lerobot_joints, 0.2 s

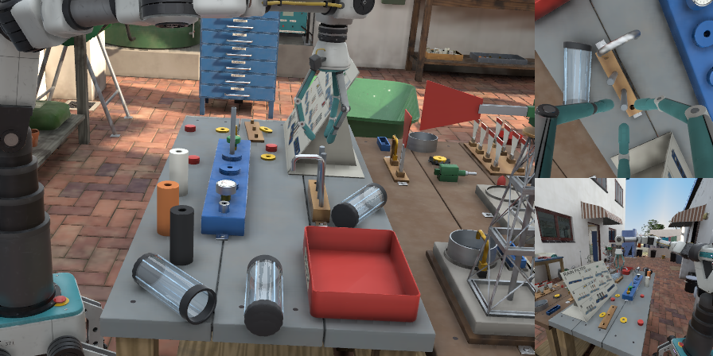R joints 123 58 -122 65 -74 89 83, 612 -472 159, 0 0 -100, -17 99 0, 32, tips 0 -22 199, 20 12 199, -19 11 199. Torso joints 279. Base. Camera -60 -1663 574, 39 85 -36, 92 -40 6
{"j1.pos": 123.2, "j2.pos": 58.5, "j3.pos": -122.4, "j4.pos": 65.1, "j5.pos": -74.3, "j6.pos": 88.6, "j7.pos": 82.6, "grip.pos": 18, "thumb_x.pos": 0.0, "thumb_y.pos": -22.4, "thumb_z.pos": 199.4, "index_x.pos": 19.6, "index_y.pos": 11.6, "index_z.pos": 199.2, "middle_x.pos": -19.5, "middle_y.pos": 11.4, "middle_z.pos": 199.2, "t1.pos": 278.8, "forward.pos": 0.0, "left.pos": 0.0, "turn_left.pos": 0.0}

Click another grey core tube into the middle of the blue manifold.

{"j1.pos": 122.9, "j2.pos": 58.5, "j3.pos": -122.4, "j4.pos": 65.4, "j5.pos": -74.5, "j6.pos": 88.2, "j7.pos": 82.9, "grip.pos": 18, "thumb_x.pos": 0.0, "thumb_y.pos": -22.7, "thumb_z.pos": 199.4, "index_x.pos": 19.9, "index_y.pos": 11.5, "index_z.pos": 199.4, "middle_x.pos": -19.3, "middle_y.pos": 11.3, "middle_z.pos": 199.1, "t1.pos": 278.8, "forward.pos": 0.0, "left.pos": 0.0, "turn_left.pos": 0.0}
